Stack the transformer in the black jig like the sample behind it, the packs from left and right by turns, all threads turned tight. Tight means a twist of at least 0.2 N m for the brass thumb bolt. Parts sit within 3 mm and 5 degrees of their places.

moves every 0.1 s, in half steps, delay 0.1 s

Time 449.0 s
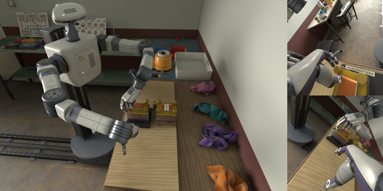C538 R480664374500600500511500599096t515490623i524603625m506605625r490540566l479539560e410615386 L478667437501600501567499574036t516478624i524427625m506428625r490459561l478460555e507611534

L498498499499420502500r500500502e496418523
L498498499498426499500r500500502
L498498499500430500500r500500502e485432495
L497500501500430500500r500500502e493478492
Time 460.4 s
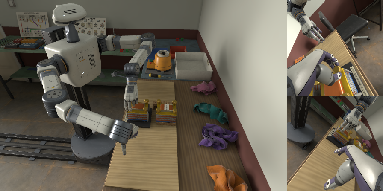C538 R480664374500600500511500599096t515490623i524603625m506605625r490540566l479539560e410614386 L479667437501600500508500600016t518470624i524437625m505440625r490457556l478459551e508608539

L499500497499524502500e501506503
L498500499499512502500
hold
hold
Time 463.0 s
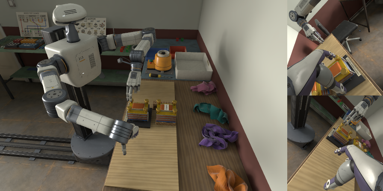C538 R480664374500600500511500599096t515490623i524603625m506605625r490540566l479539560e410614386 L482655459500600500521500598096t515510624i524396625m506395625r490459566l478461559e509603562

L521474608e476502615
L520476610
L519476603
L516480586
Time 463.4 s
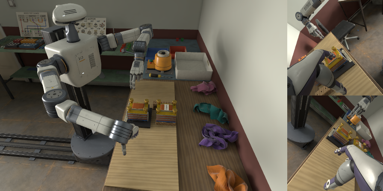C538 R480664374500600500511500599096t515490623i524603625m506605625r490540566l479539560e410614386 L487649484500600500521500598096t515511623i524396625m506395625r490459566l478461559e502605591

L512484565
L508492536
hold
hold
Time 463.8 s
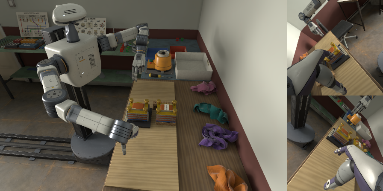C538 R480664374500600500511500599096t515490623i524603625m506605625r490540566l479539560e410614386 L489646496500600500521500598096t515511623i524396625m506395625r490459566l478461559e498606600

hold
hold
hold
hold
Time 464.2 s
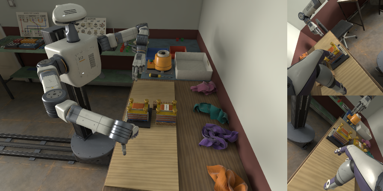C538 R480664374500600500511500599096t515490623i524603625m506605625r490540566l479539560e410614386 L489646496500600500521500598096t515511623i524396625m506395625r490459566l478461559e498606600

hold
hold
hold
hold
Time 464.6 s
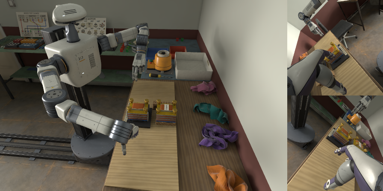C538 R480664374500600500511500599096t515490623i524603625m506605625r490540566l479539560e410614386 L489646496500600500521500598096t515511623i524396625m506395625r490459566l478461559e498606600

hold
hold
hold
hold
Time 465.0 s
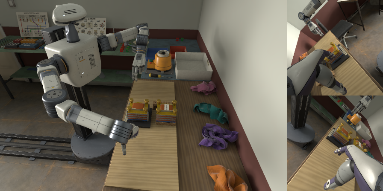C538 R480664374500600500511500599096t515490623i524603625m506605625r490540566l479539560e410614386 L489646496500600500521500598096t515511623i524396625m506395625r490459566l478461559e498606600

done
